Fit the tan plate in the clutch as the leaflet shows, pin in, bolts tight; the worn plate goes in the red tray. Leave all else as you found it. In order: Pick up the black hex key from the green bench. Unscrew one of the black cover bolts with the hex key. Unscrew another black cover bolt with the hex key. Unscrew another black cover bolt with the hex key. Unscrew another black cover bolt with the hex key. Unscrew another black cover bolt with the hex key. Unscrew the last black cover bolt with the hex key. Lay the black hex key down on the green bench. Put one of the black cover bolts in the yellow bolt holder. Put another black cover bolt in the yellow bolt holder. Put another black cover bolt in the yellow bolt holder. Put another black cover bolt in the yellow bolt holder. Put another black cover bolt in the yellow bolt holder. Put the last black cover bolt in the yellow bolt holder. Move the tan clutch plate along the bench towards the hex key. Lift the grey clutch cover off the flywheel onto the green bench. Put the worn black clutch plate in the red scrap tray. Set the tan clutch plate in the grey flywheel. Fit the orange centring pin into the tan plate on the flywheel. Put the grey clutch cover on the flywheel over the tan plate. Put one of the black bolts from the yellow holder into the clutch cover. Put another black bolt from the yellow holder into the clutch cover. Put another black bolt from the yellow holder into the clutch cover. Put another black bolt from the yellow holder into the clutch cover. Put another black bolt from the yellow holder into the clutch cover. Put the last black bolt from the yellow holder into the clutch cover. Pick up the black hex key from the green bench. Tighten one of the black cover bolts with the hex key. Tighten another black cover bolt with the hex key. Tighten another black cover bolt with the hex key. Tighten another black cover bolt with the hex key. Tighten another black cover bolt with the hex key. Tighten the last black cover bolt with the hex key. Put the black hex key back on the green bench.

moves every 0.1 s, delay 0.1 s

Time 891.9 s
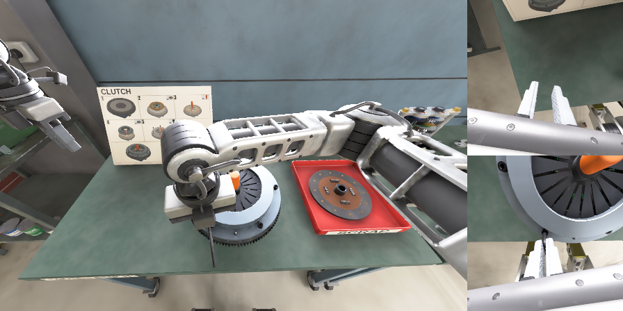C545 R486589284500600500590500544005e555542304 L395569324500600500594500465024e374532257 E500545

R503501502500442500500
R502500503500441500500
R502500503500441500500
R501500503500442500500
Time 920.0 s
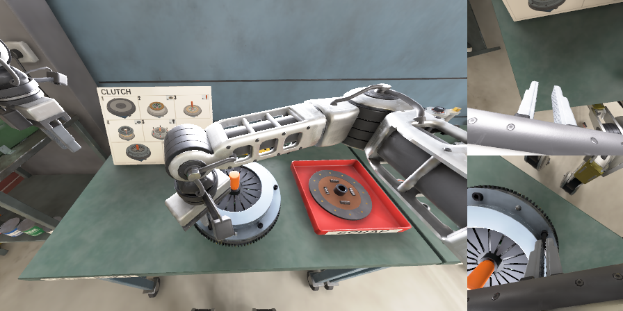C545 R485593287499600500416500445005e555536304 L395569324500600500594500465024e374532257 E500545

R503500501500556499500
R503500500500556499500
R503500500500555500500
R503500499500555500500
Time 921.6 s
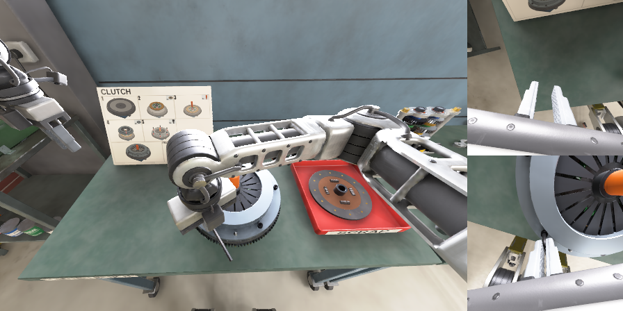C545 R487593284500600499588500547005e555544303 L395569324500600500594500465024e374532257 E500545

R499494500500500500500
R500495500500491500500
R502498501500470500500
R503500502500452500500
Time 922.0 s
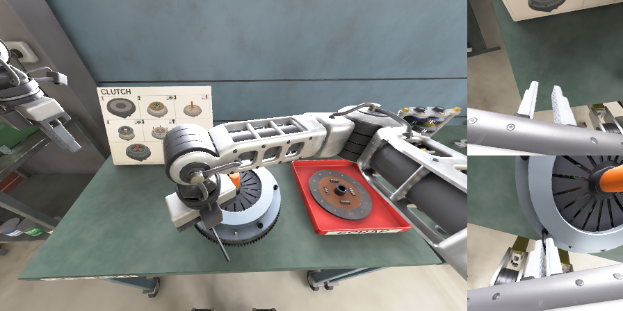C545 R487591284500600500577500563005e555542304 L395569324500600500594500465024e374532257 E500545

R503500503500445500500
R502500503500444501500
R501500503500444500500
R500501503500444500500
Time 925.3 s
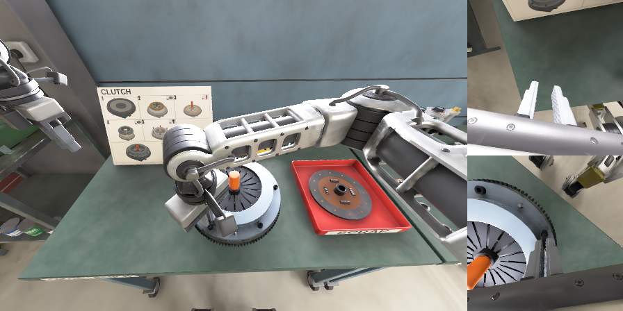C545 R485593287500600500424500435005e555537304 L395569324500600500594500465024e374532257 E500545

R503500501500544500500
R502500501501539500500
R502500500501531500500
R502500500500527500500
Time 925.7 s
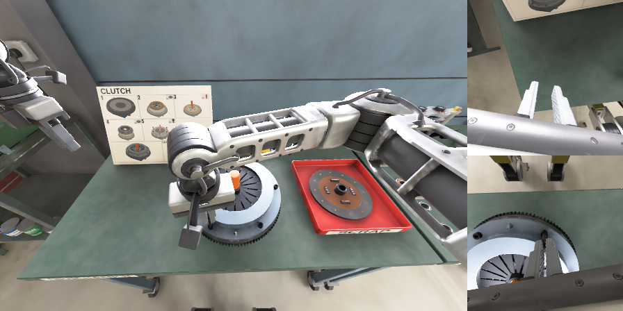C545 R486592287500600501400500490005e556537304 L395568324500600500594500465024e374532257 E500545

R502500500499526500500
R501500500500525499500
R501500499500525499500
R501500499500525500500
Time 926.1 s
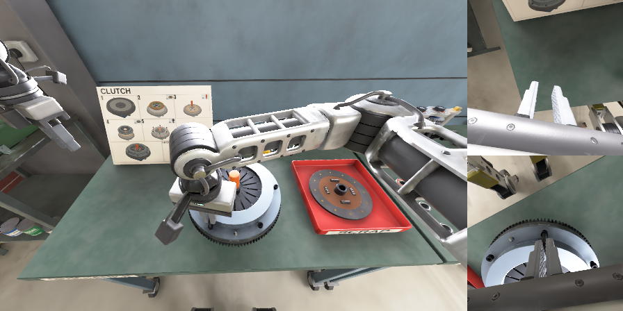C545 R486592287501600500404500529005e556538304 L395568324500600500594500465024e374532257 E500545

R501500499500526501500
R501500499500526500500
R501500499500525500500e501506499
R501500499500525500500
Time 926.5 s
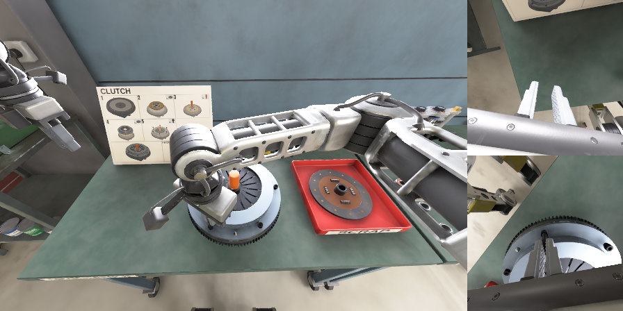C545 R487592287501600500423500563005e556540304 L395568324500600500594500465024e374532257 E500545

R501500499500526500500
R501500499499526500500
R501500498499526501500
R500500500500499500500
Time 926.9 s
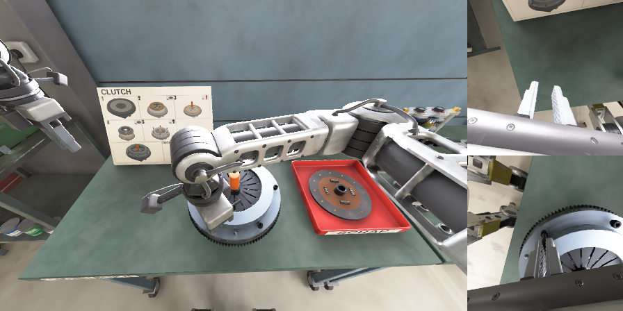C545 R487593286501600500451500587005e557542304 L395569324500600500594500465024e374532257 E500545

hold
L500500500
hold
hold
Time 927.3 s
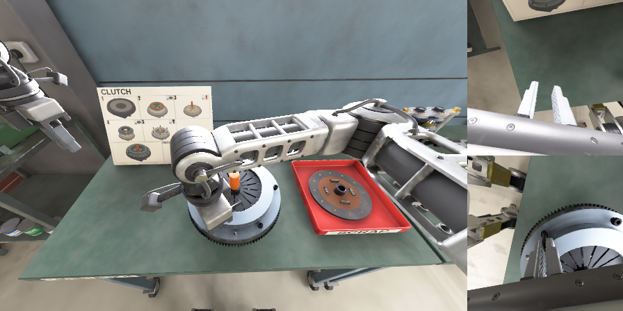C545 R487593286501600500447500584005e557541304 L395569324500600500594500465024e374532257 E500545

R500500500500499500523
R501500501500497501500
R509500507
R517500513
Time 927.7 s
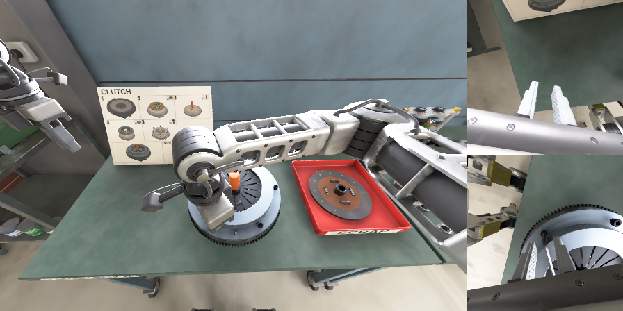C545 R489593287500600500444500583028e559541304 L395569324500600500594500465024e374532257 E500545

R523500516
R524500516
R520500513
R513500509
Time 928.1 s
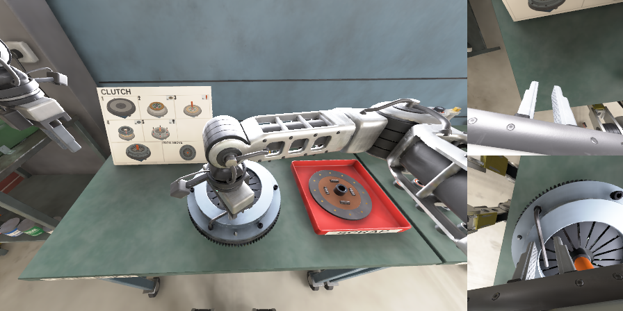C545 R499593294500600500444500583028e570541302 L395569324500600500594500465024e374532257 E500545

R506500505
R502500501
hold
hold
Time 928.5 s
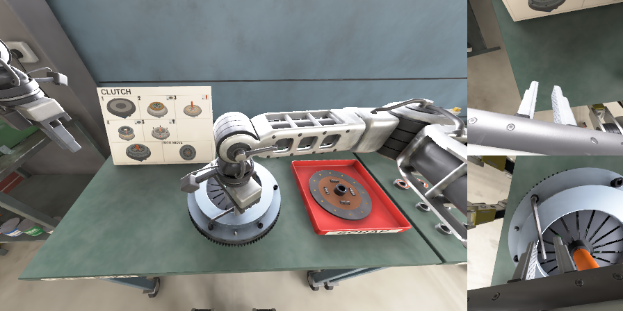C545 R500593295500600500444500583028e572541302 L395569324500600500594500465024e374532257 E500545

hold
hold
R500500500500500500472
hold
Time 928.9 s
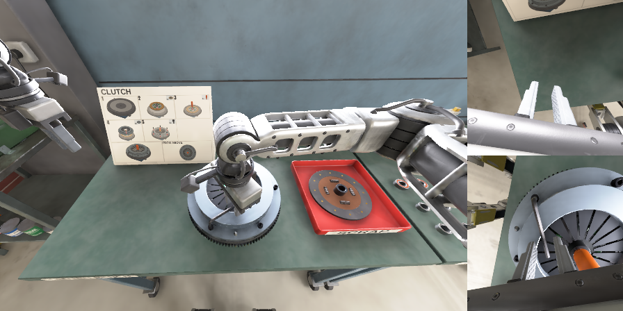C545 R500593295500600500444500583027e572540302 L395569324500600500594500465024e374532257 E500545

hold
hold
R500500500500501500500
R504501492500514500500
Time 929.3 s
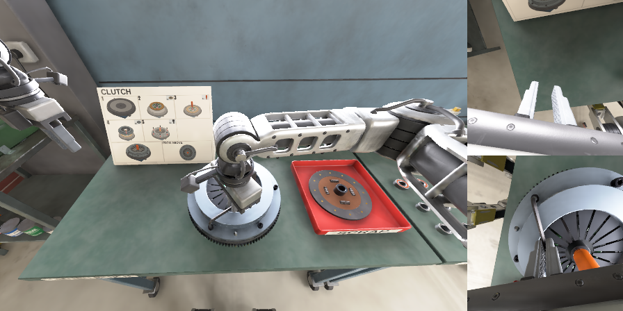C545 R500593295500600500445500583005e572541302 L395569324500600500594500465024e374532257 E500545

R508501483500532500500
R507501476500541499500
R505501473499544500500
R500502472498544500500
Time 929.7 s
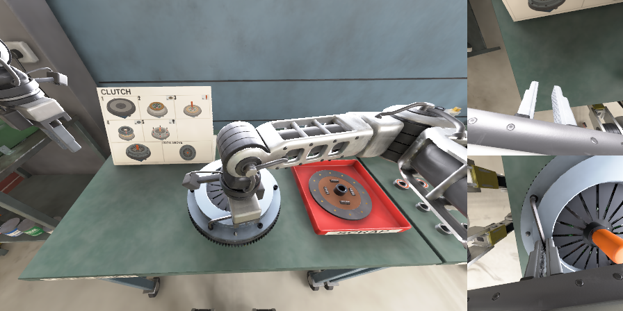C545 R503593288500600502487498599005e573542301 L395569324500600500594500465024e374532257 E500545

R496502472498544500500
R491502472498545501500
R487502472498545501500
R482501474498545501500
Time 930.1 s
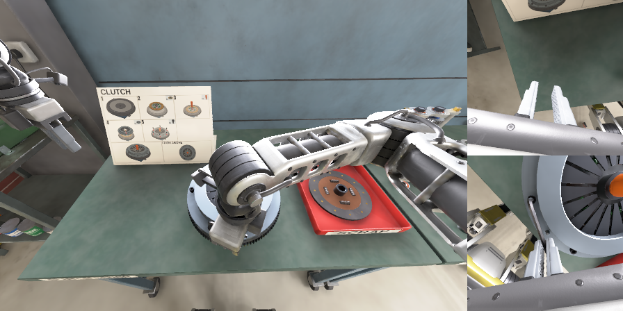C545 R501593277501600501556498583006e566546302 L395569324500600500594500465024e374532257 E500545

R478501476498545501500e471501503
R473502479498545502500e471496503
R470502483499545503500
R467501488499545503500
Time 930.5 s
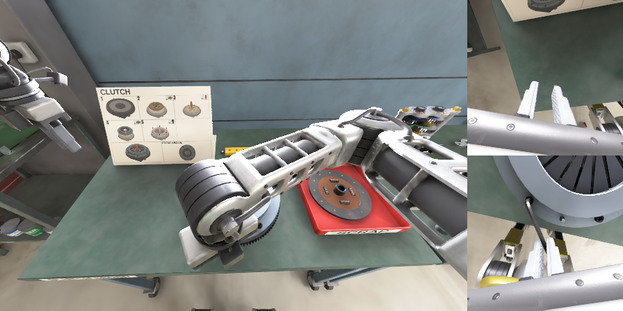C545 R493593270503600501594497533007e554545303 L395569324500600500594500465024e373532257 E500545

R465501492499544504500
R471501496500531504500
R479501498500515505500
hold
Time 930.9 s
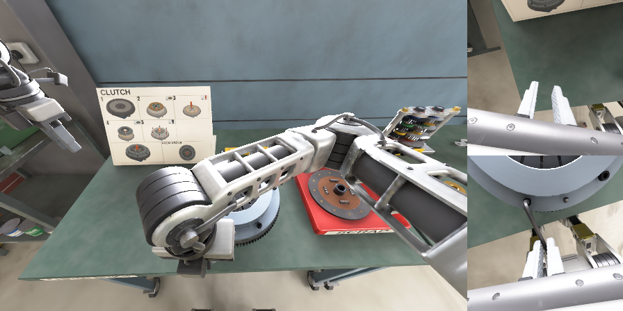C545 R487593268505600500600495493008e546547302 L395569324500600500594500465024e373532257 E500545

hold
R486501499500502505520
hold
hold
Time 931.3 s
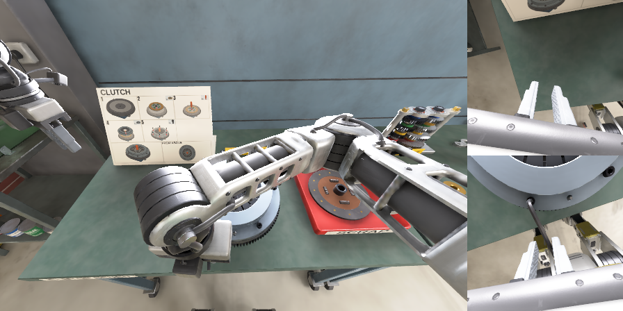C545 R485593268503600500600497491031e546547302 L395569324500600500594500465024e374532257 E500545

hold
R495501499
R500500499499492502500
R507499500499481502500
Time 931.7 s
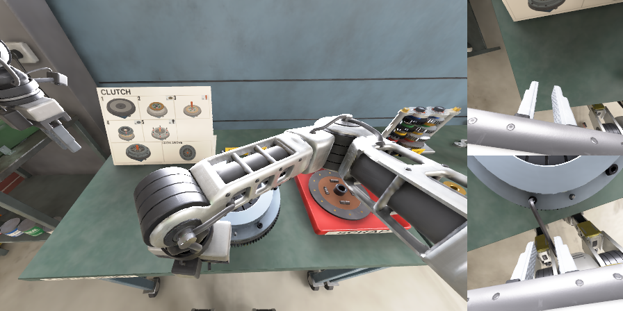C545 R485593268501600500600499495029e547547302 L395569324500600500594500465024e374532257 E500545

R507498513501481501500
R503499528502487501500
R498500535502494501500
R496500534502498500500
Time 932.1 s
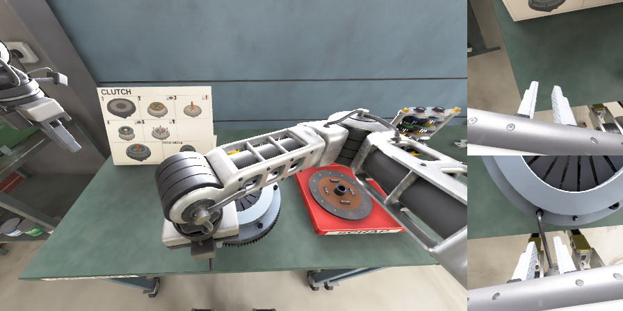C545 R487593278500600502599500516028e554545303 L395569324500600500594500465024e374532257 E500545

R496501522
R498502508
R500502501
hold
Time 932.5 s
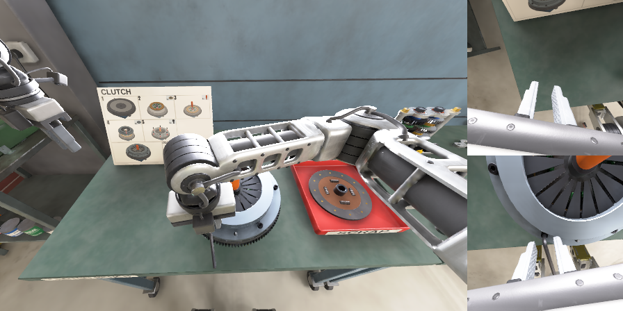C545 R486593284500600503599500516028e555544303 L395569324500600500594500465024e374532257 E500545

hold
hold
hold
hold
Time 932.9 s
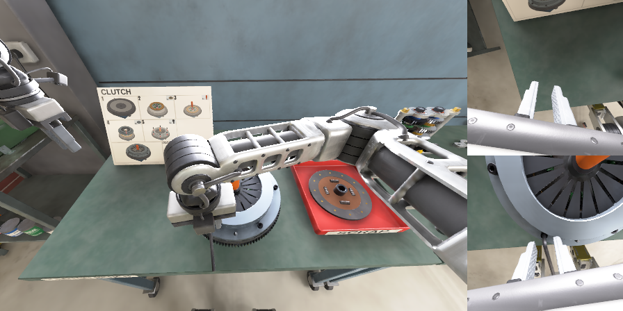C545 R486593284500600503599500516028e555544303 L395569324500600500594500465024e374532257 E500545

hold
hold
hold
hold
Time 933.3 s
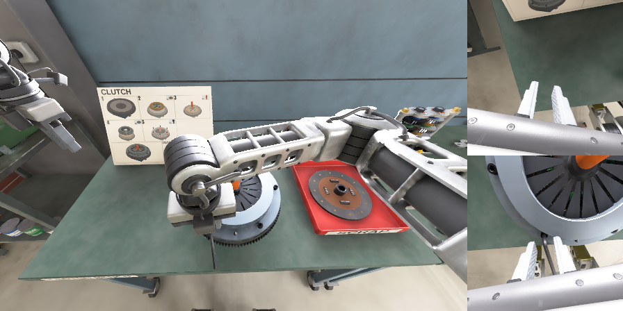C545 R486593284500600503599500516028e555544303 L395569324500600500594500465024e374532257 E500545

R500500500500500501472
hold
hold
hold
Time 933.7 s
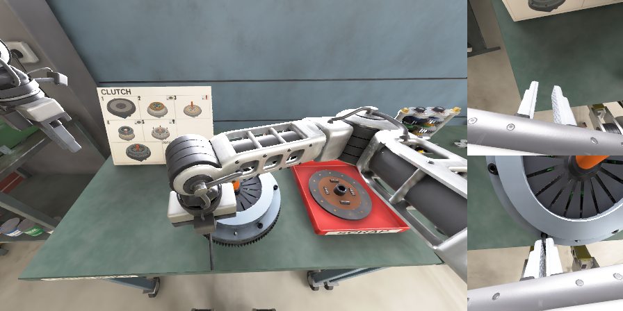C545 R486593284499600503599501516005e555544303 L395569324500600500594500465024e374532257 E500545

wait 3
R500499500
R500496500
R500493500
R500492500
R500488500499497499500
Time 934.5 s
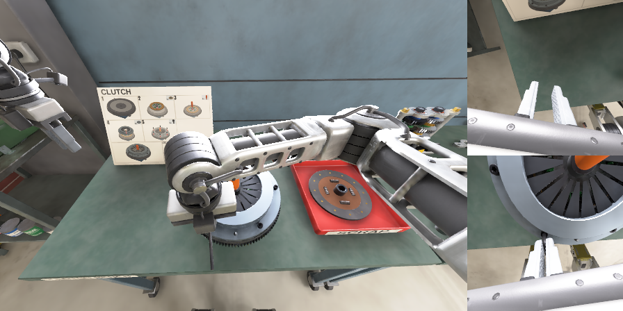C545 R486591284499600503599501516005e555543304 L395569324500600500594500465024e374532257 E500545

R500482500498492499500
R501472501498485499500e502478503
R502461502498478500500e502466503 Le500499500
R507463511499468500500
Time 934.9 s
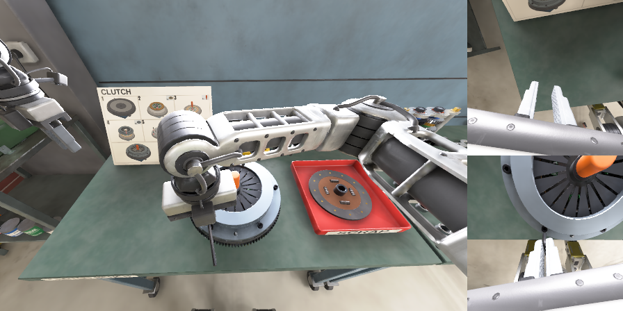C545 R486581284500600500595500533005e555534304 L395569324500600500594500465024e374532257 E500545

R515475526500458500500
R521488538500452500500
R524496543500451500500
R524500544500451500500
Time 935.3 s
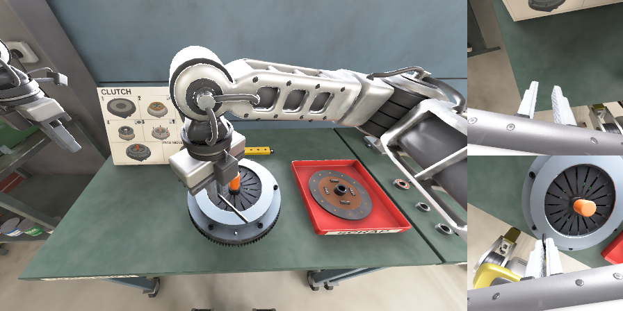C545 R493572296500600499556501583005e565531304 L395569324500600500594500465024e374532257 E500545

R523500544501451500500
R522500544501450500500
R522500544500450500500
R521500544500451500500
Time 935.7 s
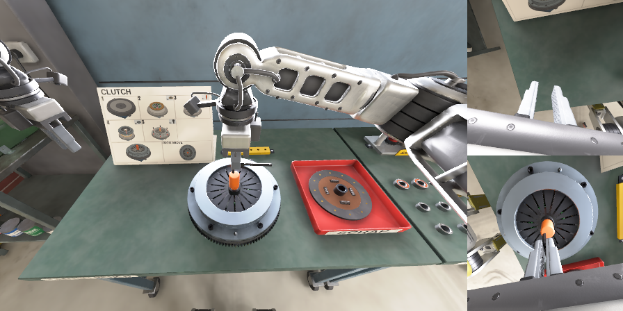C545 R504572315500600499486501599005e574532302 L395569324500600500594500465024e374532257 E500545

R521500544501451500500e509489497
R520502543501451500500e506487498
R517506538501453500500
R513513530501459500500
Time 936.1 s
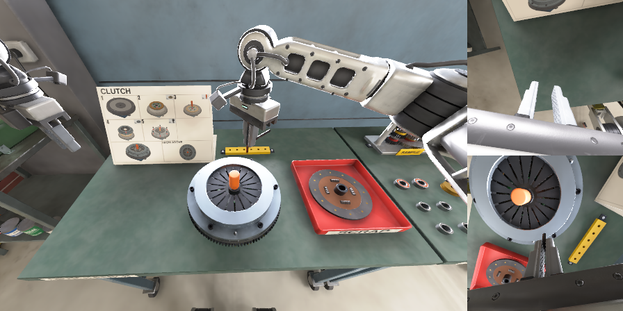C545 R513572334500600499424500565005e576529301 L395569324500600500594500465024e374532257 E500545

R507521516500470500500
R501524505500479500500
R498525500501484500500
R498524500501486500500
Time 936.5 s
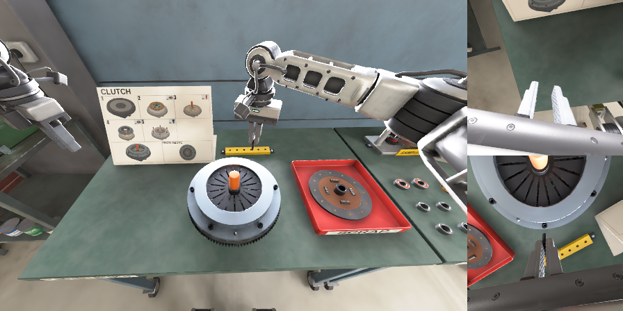C545 R516581340500600500404500528005e576533301 L395569324500600500594500465024e374532257 E500545

R499522500500488500500
R499517500500491500500
R500509500
R500502500500499500500
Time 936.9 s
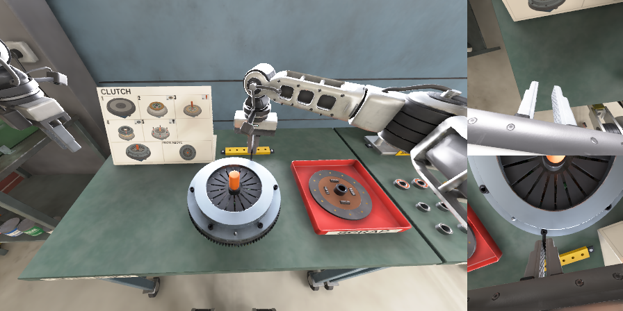C545 R516589340500600500401500513005e576537301 L395569324500600500594500465024e374532257 E500545

hold
hold
R500500499
R500501499
hold
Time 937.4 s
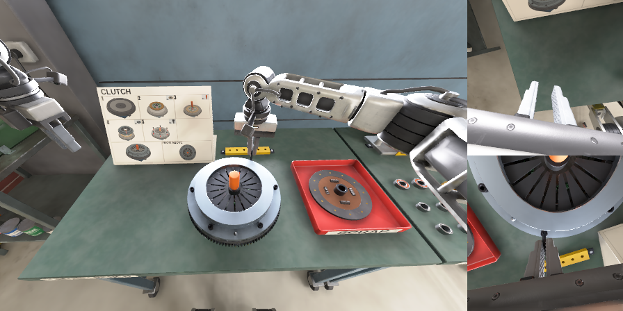C545 R516590340500600500401500512005e576537301 L395569324500600500594500465024e374532257 E500545

R500502500
R500503500
R500503500
R500502500
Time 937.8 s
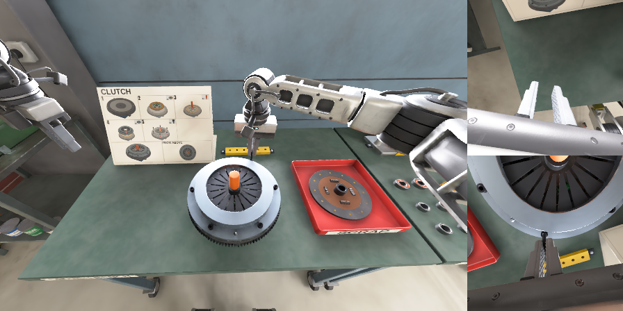C545 R516591340500600500401500512005e576537301 L395569324500600500594500465024e374532257 E500545

hold
hold
R501500499500524501500
R502500499500549501500
R502500498500558500500
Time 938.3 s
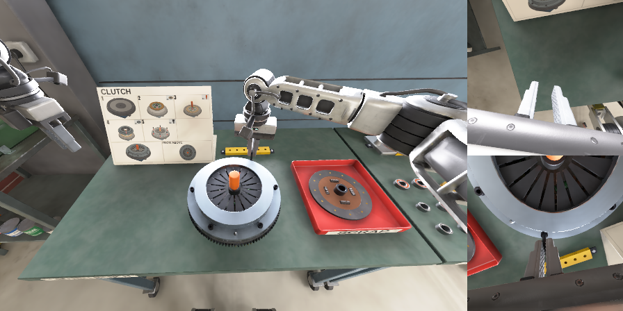C545 R516591340500600500403500526005e576538301 L395569324500600500594500465024e374532257 E500545

R502500498500559500500
R501500497500559500500
R500500497499558500500
R500500497499558501500
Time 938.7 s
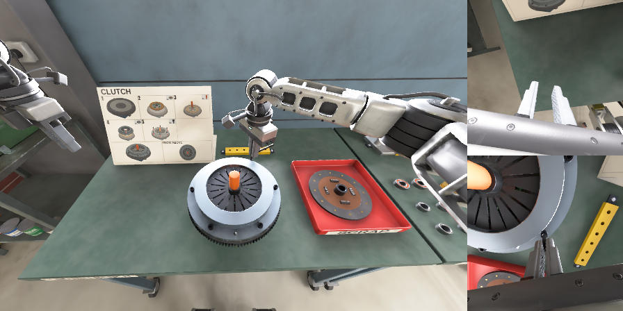C545 R517592339500600500459500591005e577539301 L395569324500600500594500465024e374532257 E500545

R499500497500559501500
R498500497500559500500
R497500497500559500500
R497500498500559500500
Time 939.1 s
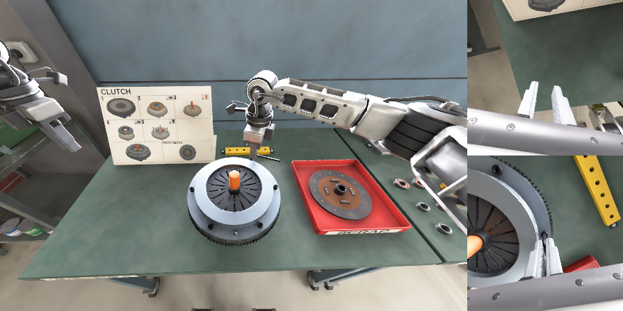C545 R517592338500600500545500589005e578540300 L395569324500600500594500465024e374532257 E500545

R496500498500559501500
R496500499500559501500
R496500500500558501500
R496500501500558500500
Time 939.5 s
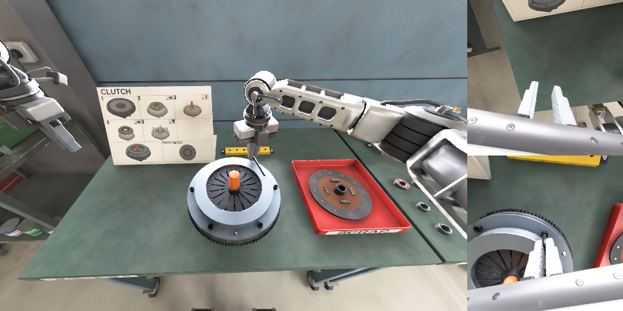C545 R516592337500600500598500521005e577542300 L395569324500600500594500465024e374532257 E500545

R496500502500559500500
R497500502500559501500
R497500503500559501500
R498500503500559500500
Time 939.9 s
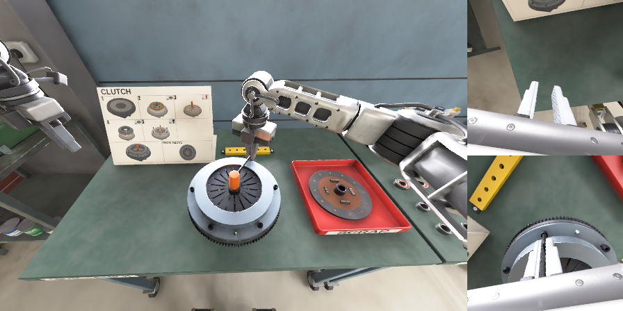C545 R514592338500600500571500430005e575544301 L395569324500600500594500465024e374532257 E500545

R498499503500554500500
R499495502500532500500
R499492501500505501500
R500494499501475501500
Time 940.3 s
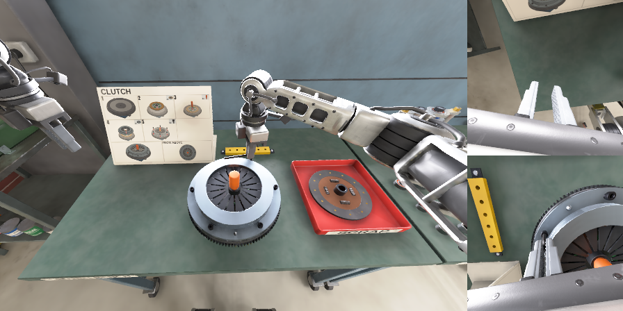C545 R514590338500600499518499402005e574545301 L395569324500600500594500465024e374532257 E500545

R502498498501452500500
R502500498500443499500
R502501498500442500500
R502501498500442500500
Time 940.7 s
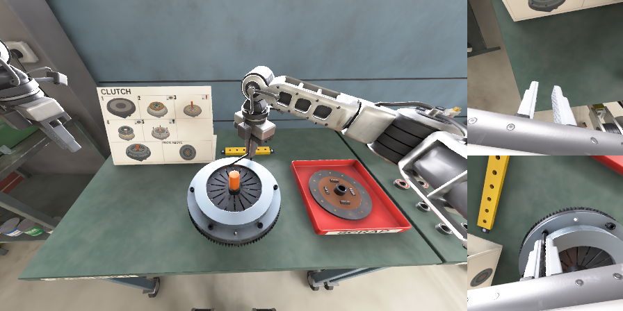C545 R514589338500600500577500436005e575543301 L395569324500600500594500465024e374532257 E500545

R503500499500442500500
R503500499500442500500
R503500500500442500500
R503500501500442500500
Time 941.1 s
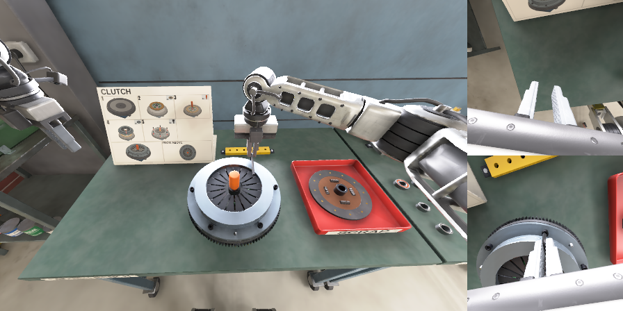C545 R515590337500600500598500519005e577541301 L395569324500600500594500465024e374532257 E500545

R503500502500442500500
R503501502500441500500
R502500502500441500500
R501500502500442501500
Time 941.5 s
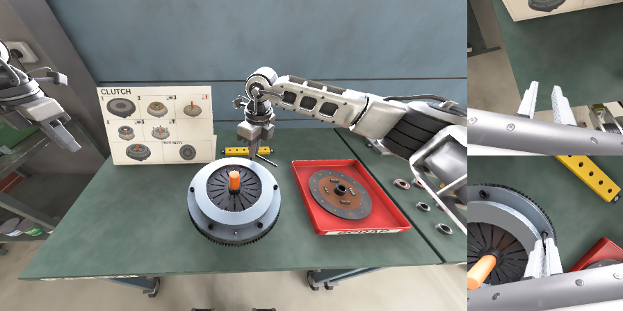C545 R516590338500600500557500582005e578540300 L395569324500600500594500465024e374532257 E500545

R500500503500442501500
R500501503500441500500
R499500503500441500500
R499500503501442500500
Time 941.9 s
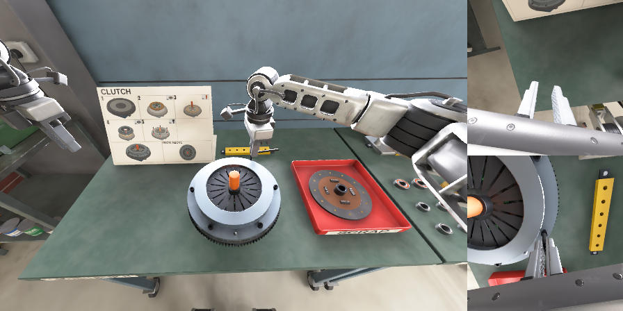C545 R517590339500600500462500593005e577538301 L395569324500600500594500465024e374532257 E500545

R498500502501442500500
R498500501500441500500
R497500501500441500500
R497501501500442500500
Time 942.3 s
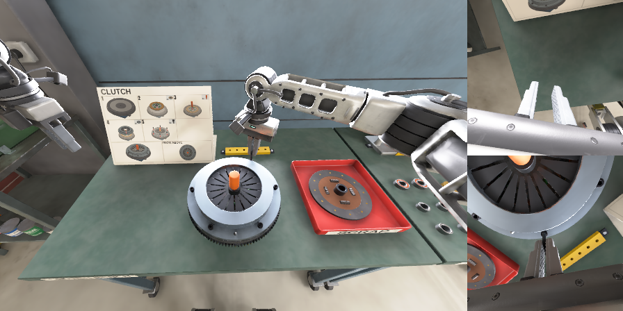C545 R516590340500600500404500530005e576537301 L395569324500600500594500465024e374532257 E500545

R497501500500442500500
R497500500500441500500
R497500499501445500500
R499500499501466500500
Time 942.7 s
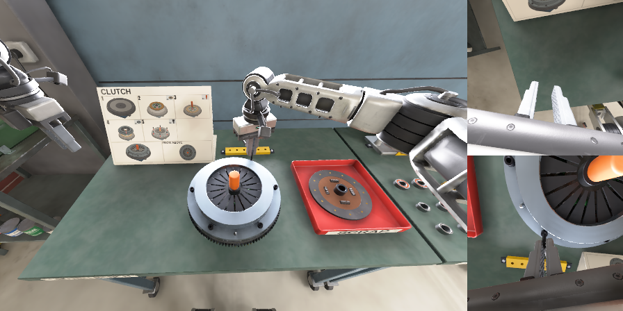C545 R515590340500600500416500445005e575537301 L395569324500600500594500465024e374532257 E500545

hold
R500500500500498500500
R500500500
hold
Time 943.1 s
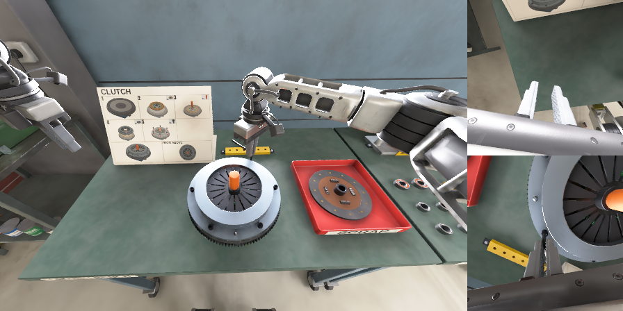C545 R514590340500600500429500430005e575537301 L395569324500600500594500465024e374532257 E500545

hold
R500501500500502500500
R500503501500504500500
R500503501500506500500
